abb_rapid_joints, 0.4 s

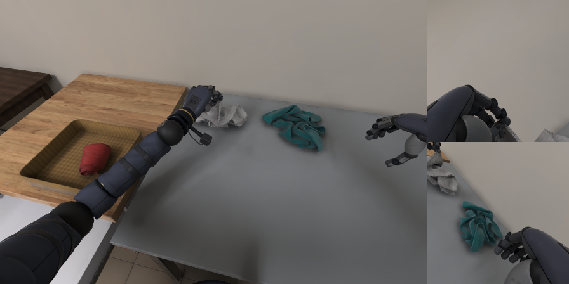R joints 34 98 -36 122 80 -40 20, 477 -376 982, 17 5 -98, 95 25 17, 59, tips 15 10 125, 21 84 126, 4 84 126, -12 85 122, -27 87 109. L joints 35 23 -41 91 -14 -14 52, 696 48 941, 75 -39 -53, -47 25 -85, 0, tips 16 -48 121, 27 -54 125, 3 -52 124, -13 -49 122, -28 -51 110. Torso joints 643. Base. Head 5 48. Camera 129 7 1352, 67 6 -74, 9 -100 0
T_ROB_R: MoveAbsJ [34.5,97.5,-36.0,122.3,80.3,-40.1,20.0], vmax, fine, tool0;
T_ROB_R: g_MoveTo 59.4;
T_ROB_R: Set_thumb [14.9,9.5,124.7];
T_ROB_R: Set_index [20.9,83.8,125.6];
T_ROB_R: Set_middle [4.2,84.1,125.5];
T_ROB_R: Set_ring [-12.4,85.0,121.6];
T_ROB_R: Set_little [-27.3,86.7,109.1];
T_ROB_L: MoveAbsJ [35.4,23.3,-41.3,90.5,-13.9,-14.0,52.0], vmax, fine, tool0;
T_ROB_L: g_MoveTo 0.0;
T_ROB_L: Set_thumb [16.1,-47.7,120.9];
T_ROB_L: Set_index [27.3,-54.3,125.1];
T_ROB_L: Set_middle [3.1,-52.2,124.0];
T_ROB_L: Set_ring [-12.8,-49.0,121.6];
T_ROB_L: Set_little [-27.9,-50.9,109.6];
Set_torso [642.7];
Set_base [0.0,0.0,0.0];
Set_head [5.1,48.0];

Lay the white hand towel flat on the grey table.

T_ROB_R: MoveAbsJ [34.5,97.5,-35.9,122.3,80.3,-40.2,19.9], vmax, fine, tool0;
T_ROB_R: g_MoveTo 59.6;
T_ROB_R: Set_thumb [15.0,9.3,124.7];
T_ROB_R: Set_index [20.9,83.0,125.6];
T_ROB_R: Set_middle [4.2,83.9,125.5];
T_ROB_R: Set_ring [-12.5,85.4,121.6];
T_ROB_L: MoveAbsJ [45.1,32.5,-50.4,94.6,-3.3,-19.2,55.1], vmax, fine, tool0;
T_ROB_L: Set_thumb [19.4,-72.2,106.9];
T_ROB_L: Set_index [20.1,-38.1,117.2];
T_ROB_L: Set_middle [4.7,-43.6,120.0];
T_ROB_L: Set_little [-27.7,-51.2,109.6];
Set_base [-0.2,0.0,0.0];
